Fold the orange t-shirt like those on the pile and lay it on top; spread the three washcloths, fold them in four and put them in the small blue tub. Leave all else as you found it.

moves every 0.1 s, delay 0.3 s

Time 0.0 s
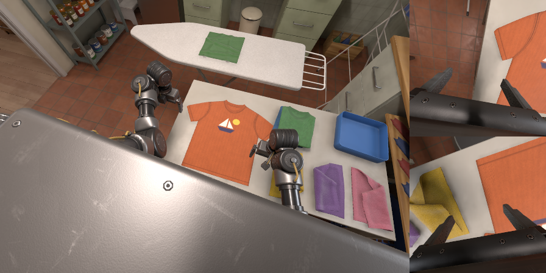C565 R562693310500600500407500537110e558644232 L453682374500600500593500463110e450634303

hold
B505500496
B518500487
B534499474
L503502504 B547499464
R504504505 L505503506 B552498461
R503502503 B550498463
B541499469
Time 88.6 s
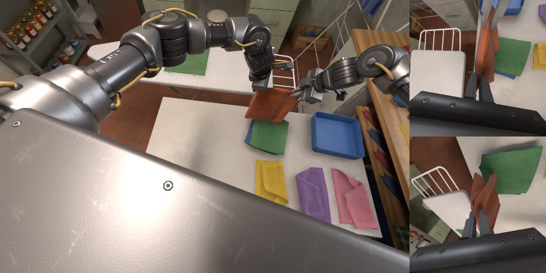C565 R588648366479589540473534410008e619578280 L560647373539590521473533410007e473572345

R520500508501501500500 L520500511
L510499505
R502499500 L502498502501500500500
L498499501
hold
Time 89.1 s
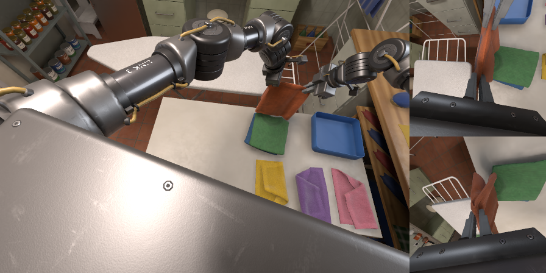C565 R600648371480589541471534411008e616575283 L573648380540590521471533410007e495570332

hold
hold
hold
hold
R500500500
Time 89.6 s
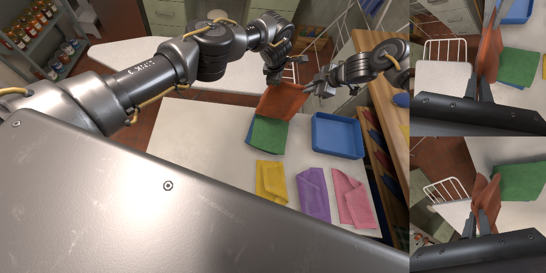C565 R601648371480589541471534411008e617575283 L573647380540589521471534410007e497570331

hold
hold
hold
hold
hold
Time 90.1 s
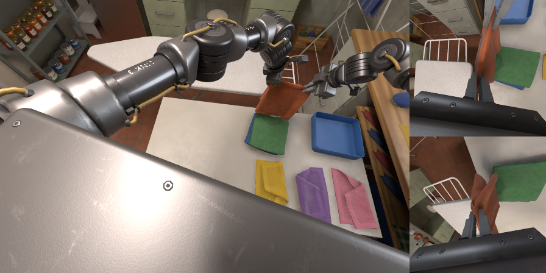C565 R601648371480589541471534411008e616575283 L573647380540589521471534410007e497570331

hold
hold
hold
hold
hold
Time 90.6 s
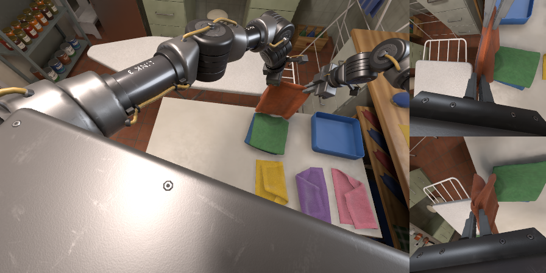C565 R601648371480589541471534411008e616575283 L573647380540589521471534410007e497570331

hold
hold
hold
hold
hold
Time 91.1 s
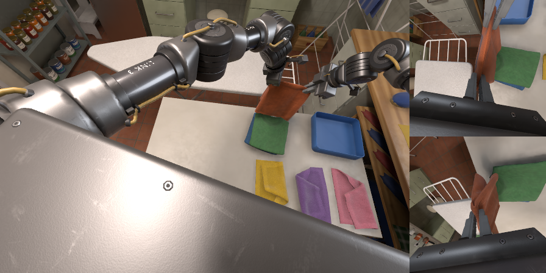C565 R601648371480589541471534411008e616575283 L573647380540589521471534410007e497570331

R503500509503500499500 L503502509503500499500
R506502517506500498500 L505503517507500498500e516504485
R506504519507500498500 L506504519508500498500e514506484
R505507516508500498500 L505506517508500498500
R503508512508500497500 L504508512508501498500
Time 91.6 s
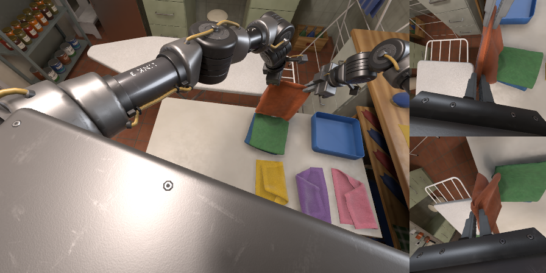C565 R602648374481588543472537412008e616575283 L574648383540588523472536411007e499570330

R502509508508501497500 L503509508508500497500
R501512503 L501512504
R500515500 L499515501
R499516498 L500517498501500500500
R500515497 L501515497
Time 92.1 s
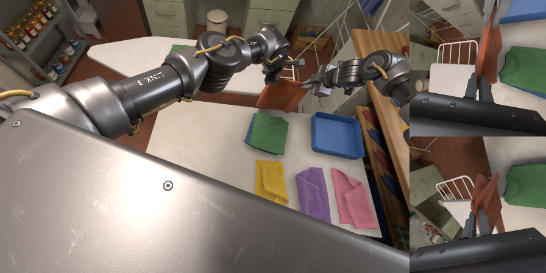C565 R604652380485583554473549417008e614579283 L576652389544583535473549417007e500574327

R499512496 L500512496
R497508495 L498510495e495505502
R497504493 L496512491e485505515
R497503491 L496506490e474506524
R496503489 L497498491e469507525
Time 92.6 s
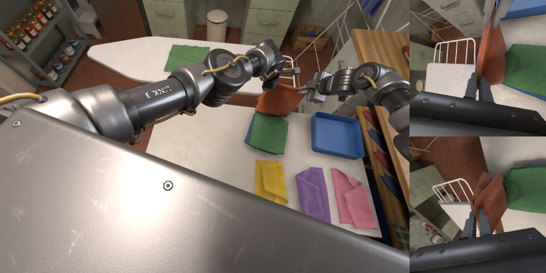C565 R603660379485583554473549417008e612584282 L575659388544582536473550418007e503580321

R495503486 L496497490e471508521
R496502484 L495500485
R495501483 L495501482
R496501486 L495500486
hold
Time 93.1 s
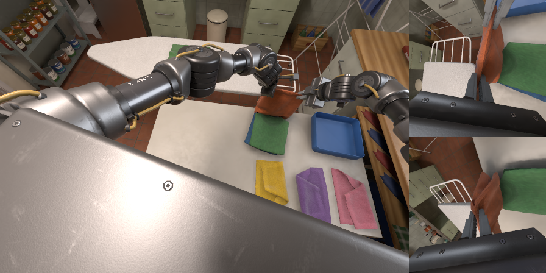C565 R601661373485583554473550418008e618587275 L573661382544582536474550418007e489584332

hold
hold
hold
hold
hold
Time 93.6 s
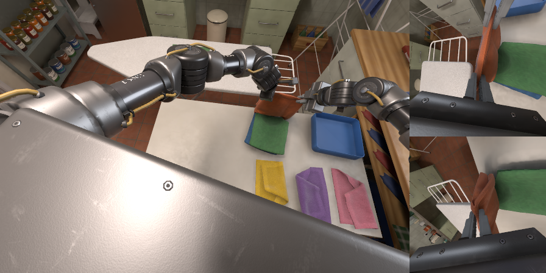C565 R600662369485583554473550418008e621588272 L572661378544582536474550418007e485585335

R498499500
R498499500
hold
hold
hold
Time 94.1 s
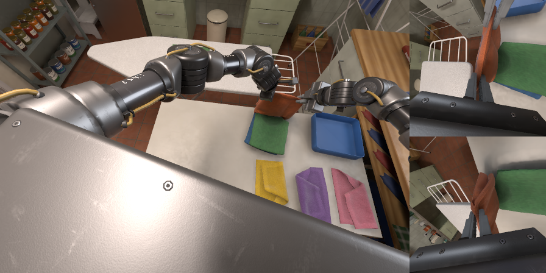C565 R600662370485583554473550417008e621588273 L572661378544582536473550418007e485585335

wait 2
R498503494501500500500 L498502494
R496506489 L496506489501500500500
R496508485502500499500 L495508486502500499500
R495507486 L496508485
R495509485502500500500 L495510485501500500500
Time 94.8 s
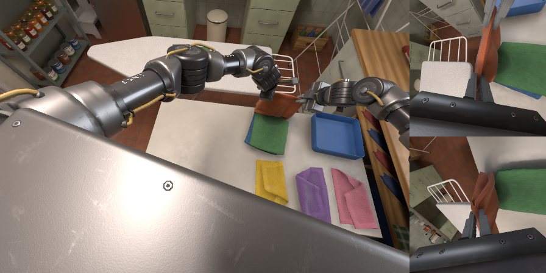C565 R599662369485582555473550418008e621589272 L572662378544582536474550417007e484586335

R495510486 L495510485502500500500
R496511485501500500500e506506487 L495511485
R495511484502500499500e506505487 L495512484501500499500
R494512484e505508486 L495512484502500499500
R495514483502500499500e504510485 L494513483
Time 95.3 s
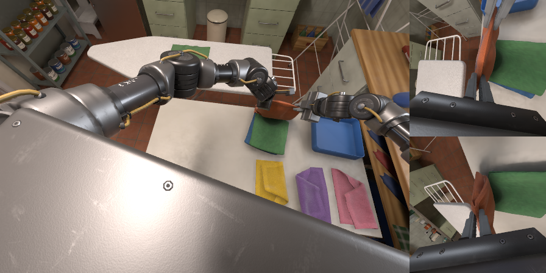C565 R597667361486581557473552419008e625593264 L570666370545581538474552419007e478591336

R494515483 L494515483502501500500
R494516482502500500500 L494516483502501499500
R494517482502500500500 L494518482502500499500
R495517482502500499500 L495517482502500499500
R494517482502499499500 L495517482502500499500
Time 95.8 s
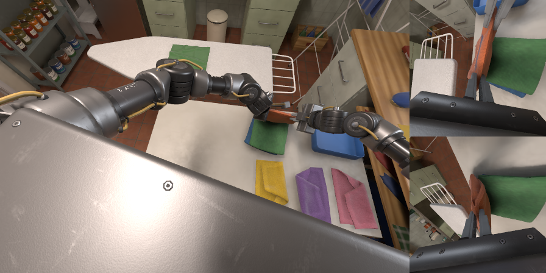C565 R594674353487580559474555421008e627597257 L567673362545580540474555420007e474597335

R495517482502500499500 L494516483502500499500
R495516483502500500500 L494517483502500500500
R494516484502500500500 L494516484502500500500
R495516484 L495516484
R495516484501500499500 L495516485501500499500e500507495
